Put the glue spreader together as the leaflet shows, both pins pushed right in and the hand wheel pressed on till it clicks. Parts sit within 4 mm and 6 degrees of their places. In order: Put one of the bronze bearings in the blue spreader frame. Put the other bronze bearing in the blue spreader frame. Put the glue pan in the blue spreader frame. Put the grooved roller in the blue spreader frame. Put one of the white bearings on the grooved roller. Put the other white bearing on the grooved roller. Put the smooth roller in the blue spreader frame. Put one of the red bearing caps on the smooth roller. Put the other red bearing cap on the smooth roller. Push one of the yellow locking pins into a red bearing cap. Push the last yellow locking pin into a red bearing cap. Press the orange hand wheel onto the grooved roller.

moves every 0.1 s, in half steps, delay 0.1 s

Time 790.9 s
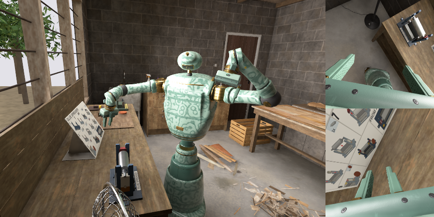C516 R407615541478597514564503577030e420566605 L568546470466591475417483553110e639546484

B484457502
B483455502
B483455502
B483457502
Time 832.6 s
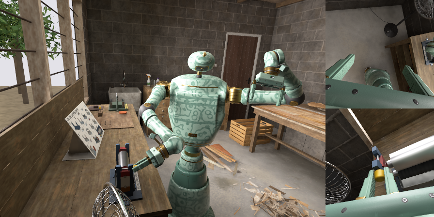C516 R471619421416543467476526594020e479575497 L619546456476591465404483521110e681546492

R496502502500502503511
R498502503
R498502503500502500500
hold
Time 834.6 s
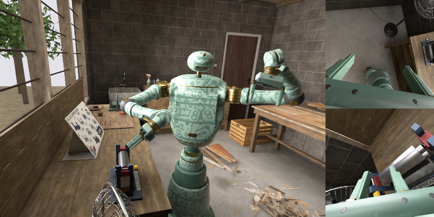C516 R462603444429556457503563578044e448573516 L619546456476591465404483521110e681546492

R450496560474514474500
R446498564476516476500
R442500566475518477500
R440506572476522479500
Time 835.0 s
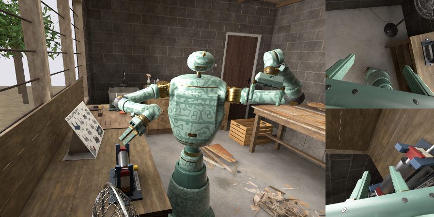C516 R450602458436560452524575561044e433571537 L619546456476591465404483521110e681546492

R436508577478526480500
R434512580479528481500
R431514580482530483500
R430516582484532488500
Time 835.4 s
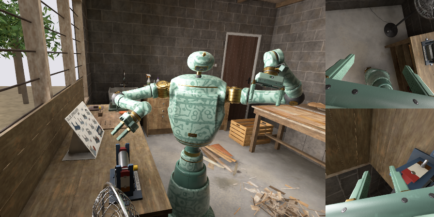C516 R438603471437561453543579545044e427569552 L619546456476591465404483521110e681546492

R430518585486534489500
R429522586489536488500
R430524585490536490500
R434526583492536491500
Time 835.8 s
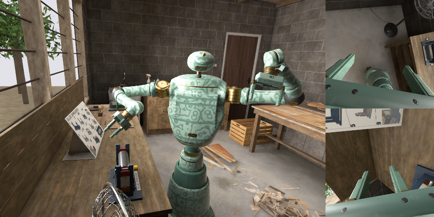C516 R424607489432563462558578524044e424563570 L619546456477591465404483521110e681546492

R438524578493534492500
R449518564497528495500
R464514545498520496500
R483508525
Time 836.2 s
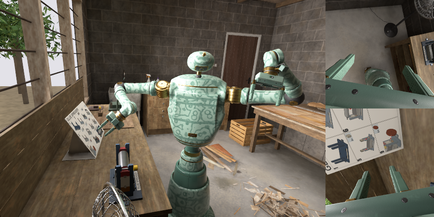C516 R410612505428565476566575504044e425557583 L619546456477591465404483521110e681546492

hold
R499500502500502500500
R500498500
R500498500500500500500
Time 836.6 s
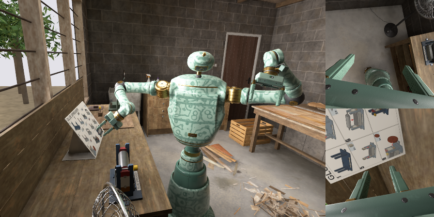C516 R408613507428566479567574502044e425556583 L619546456477591465404483521110e681546492

hold
hold
B499500499
B495497492
B487491479
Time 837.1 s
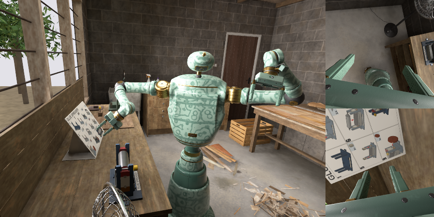C516 R408613507428566479567574502044e425556585 L618546456476591465404483522110e680546492

B478485464
B470480452
R498500506 B465477444
B463475440
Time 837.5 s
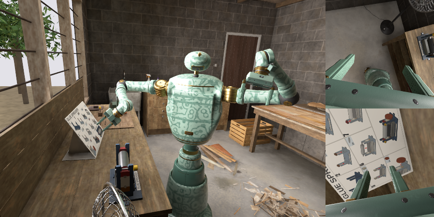C516 R399613536426566487567574495044e424556616 L602546462473591468407483532110e666546491

B463476441
B466478446
B472482456
B480487468
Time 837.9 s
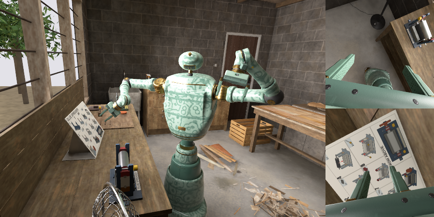C516 R391613581425566499565574484044e428556653 L579546474468591473413484547110e647546492

B490493484
hold
hold
hold
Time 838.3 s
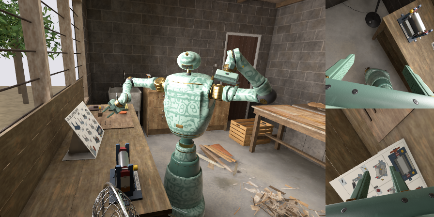C516 R390613593425566502564574481044e430556660 L573546478467591474415484551110e644546493

hold
hold
hold
hold
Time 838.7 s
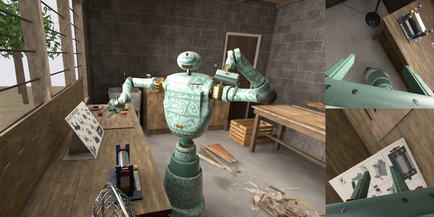C516 R390613592425566502564574481044e430556660 L574546478467591474415483551110e644546493

R494494521496506499500
R484488546488514498500
R473484573481522498500
R466480588477526497500
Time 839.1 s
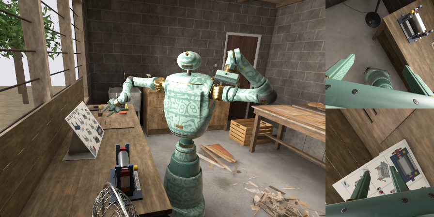C516 R388612596425566503564573476044e431554663 L573546477467591474415483551110e644546493

R462478595475530496500
R463476598474530494500
R464478597475530496500e556462552
R464480597475530496500
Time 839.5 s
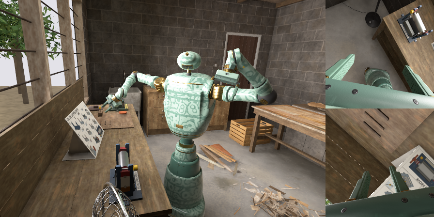C516 R380607617429570507557564448044e444541677 L574546477467591474415483551110e644546493

R464486597474532497500
R463488598474532497500
R464490597475532496500
R464494597475530496500e531496522
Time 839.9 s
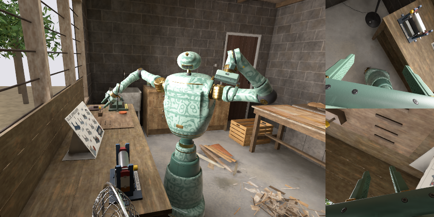C516 R373604634432572509546552428044e451537682 L574546477467591474415483551110e644546493

R464500597476530498500
R464504597476532498500
R466508593477532497500
R465510592477532497500
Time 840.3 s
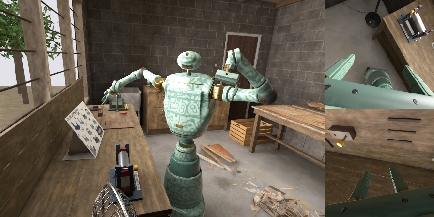C516 R364604657436576510526534410044e456537686 L574546478467591474415483551110e644546493

R465514592476530498500e496516502
R465516592476530498500e490524500
R465516595476532498500e485528496
R465516592478532498500e479530491
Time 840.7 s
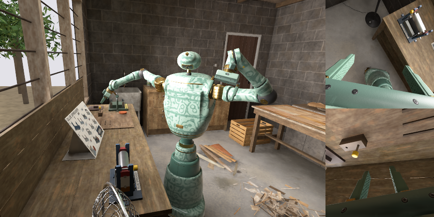C516 R357607674439579510509519402044e455539686 L574546477467591474415483551110e644546493

R464520587478530498500e473536486
R465526579480528499500e467544481
R472536554486518499500
R479538527494510498500
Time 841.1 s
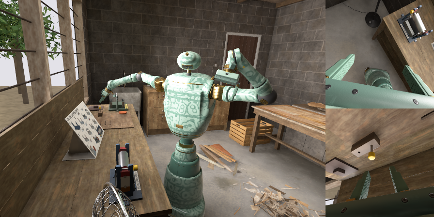C516 R348612694443582510485501401044e448549682 L574546478467591474415483551110e644546493

R489524507500504500500
R497508500
hold
hold
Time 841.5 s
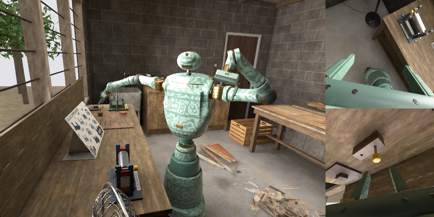C516 R346617695443582510483500402044e446551680 L574546477467591474415483551110e644546493

hold
hold
R500500500
R501500498
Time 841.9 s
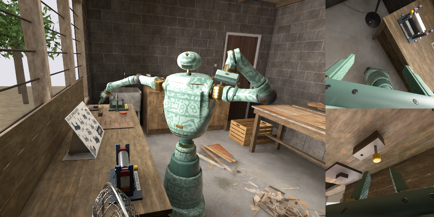C516 R346617695443582510483500402044e446551680 L573546477467591474415483551110e644546493

hold
hold
hold
R495516503
R491532505
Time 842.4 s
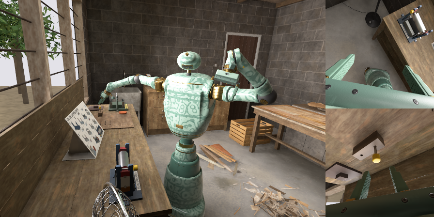C516 R347617695443582510483500402044e446551680 L574546477467591474415483551110e644546493

R488544506
R487546507
R488538506
R489528504
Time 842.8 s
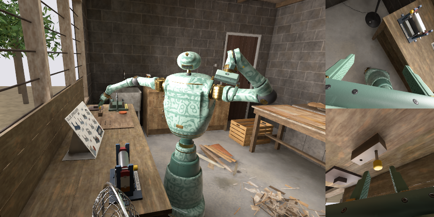C516 R344626697444582510483500402044e442556676 L573546477467591474415483551110e644546493

R493522502
R493518502
R495510503
hold
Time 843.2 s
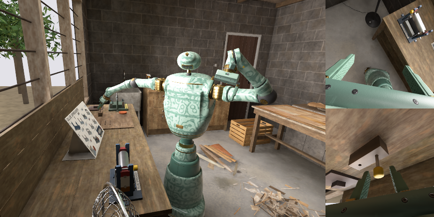C516 R343631697444582510482500402044e438560671 L574546477467591474415483551110e644546493

hold
hold
R500500500500500500460
R500500500500500500460
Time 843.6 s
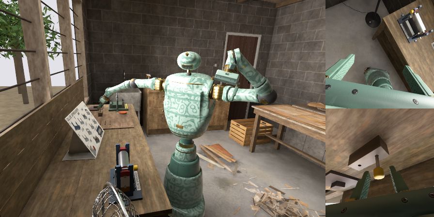C516 R342632697444582510482500402041e437561670 L574546477467591474415483551110e644546493

R500498500500500500474
hold
hold
hold
R503480500
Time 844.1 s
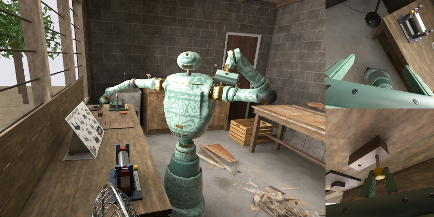C516 R342632697444582510482500402020e437561670 L574546477467591474415483551110e644546493

R503454500
R504424498
R506406489500496500500
R513408464504488501500
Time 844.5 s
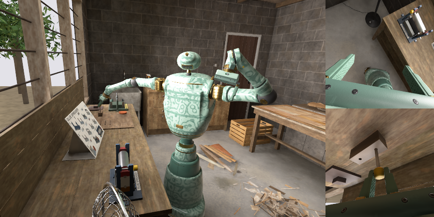C516 R342623697444582510482500402020e440556674 L573546478467591474415484551110e644546493

R519424438510480503500
R524452415515472507500
R529478400516466505500
R531494394516466505500
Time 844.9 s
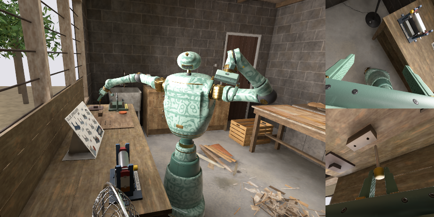C516 R346607686441580509495508400020e448546682 L574546478467591474415484551110e644546493

R533498391516464505500e518484512
R532498392516464505500e514490508
R532498392517466504500e502498501
R533500394517466504500
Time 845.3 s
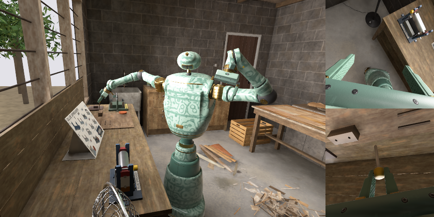C516 R353605661435576503522522405020e452542684 L574546478467591474415484551110e644546493

R532498392516466505500
R533496394517464504500
R533496394517464504500
R533496394519466505500
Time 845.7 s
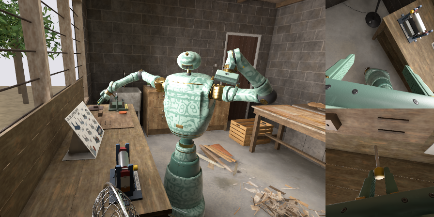C516 R361605639433574497543536417020e450541683 L574546477467591474415484551110e644546493

R533498394518466507500
R537498396518466507500e474520482
R539498396518466507500e470520476
R544498397519468508500e465518470
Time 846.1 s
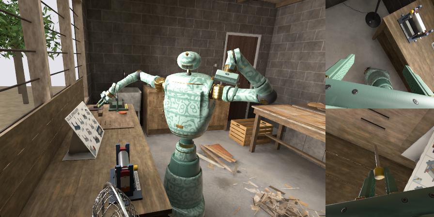C516 R368604618431572490559548435020e445544678 L574546477467591474415483551110e644546493

R547500397519468508500e462520464
R548500398519468508500
R550500399519468508500
R554502400521468509500
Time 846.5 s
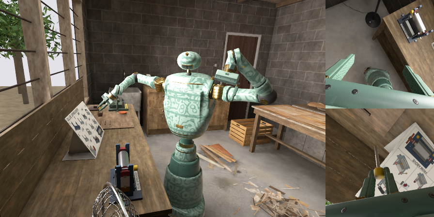C516 R378605596430570484569559458020e436549670 L574546477467591474415483551110e644546493

R557502400521468509500
R560504402520470511500
R563504405521470512500
R565504406521470512500
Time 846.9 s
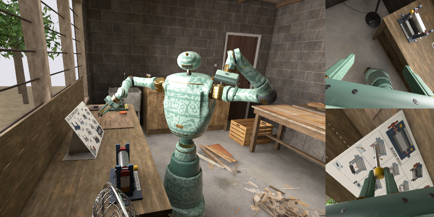C516 R390606576429567479571569484020e428557656 L574546477467591474415484551110e644546493

R566506407521472512500
R569506410521474512500
R574506411523474513500e478542396
R574508413522474515500e486538392
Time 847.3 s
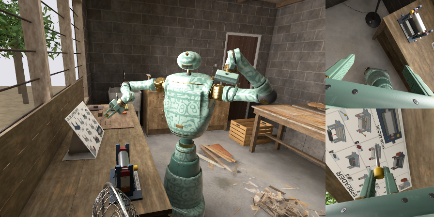C516 R405607557428565475565575509020e422567636 L573546477467591474415484551110e644546493

R576508415522474515500e496538389
R576508417522474515500e506538390
R580508418520474516500e514534389
R581510421519476515500e523532391
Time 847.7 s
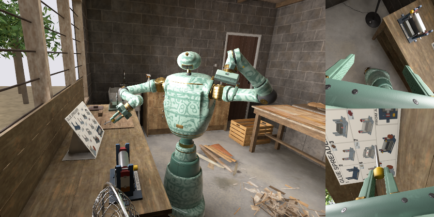C516 R420609539427562471553578533020e423575613 L574546477467591474415484551110e644546493

R581510421519476515500e531528394
R582510422520476516500e538524395
R582510422520476516500e545520398
R582510422519476515500e550516405
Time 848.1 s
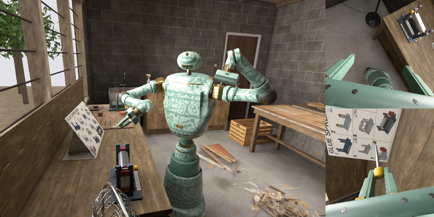C516 R437612523425558467537577552020e431580591 L574546477467591474415484551110e644546493

R585510422519474515500e557514410
R584510424520476516500e561506413
R582510422520476516500
R582508422519476515500
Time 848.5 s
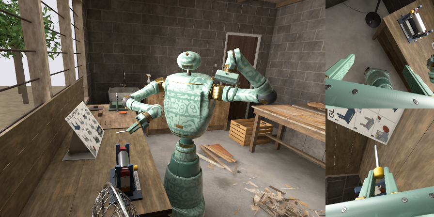C516 R455614507425554463518571568020e445582573 L574546477467591474415484551110e644545493

R582510422519474515500
R582510422519474515500
R582510422519476515500
R580510425519476515500
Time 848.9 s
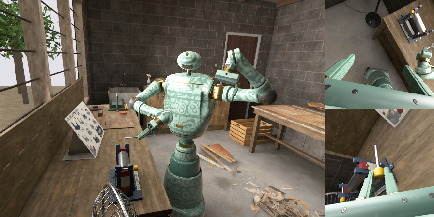C516 R470616492425552458500563577020e456581562 L574546477467591474415484551110e644545493

R570510431517478514500
R538506443514482508500
R506504461509488505500
R489502478
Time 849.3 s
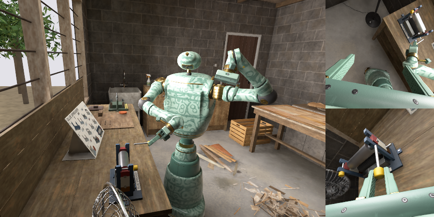C516 R484619477427550453482552584020e473577552 L574546477467591474415483551110e644545493

R492502494500498500500
hold
hold
hold
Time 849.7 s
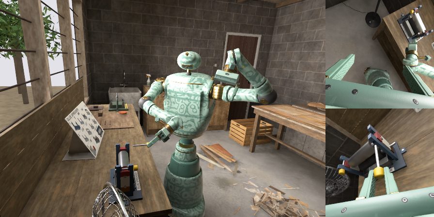C516 R483619476428550452480551584020e473576552 L574546477467591474415483551110e644546493

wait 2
R500498503
hold
R499500502
R499500502
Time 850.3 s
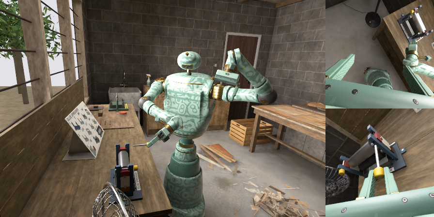C516 R483619476428550452480551584020e473576552 L574546477467591474415483551110e644546493

hold
R497498500
R494498498501498498500
R491498495502498497500
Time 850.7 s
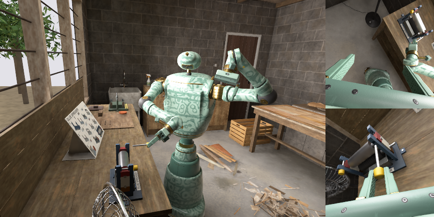C516 R482619476428550452480551584020e472576552 L574546477467591474415483551110e644546493

R490498497504498495500
R490498497502498494500
R490498497501496496500
R491498495501496496500
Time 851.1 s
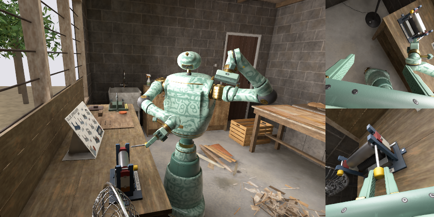C516 R480619475431554452480550584020e470575552 L574546477467591474415483551110e644546493

R490498497
R488498498501500498500
R488500498
R487500497
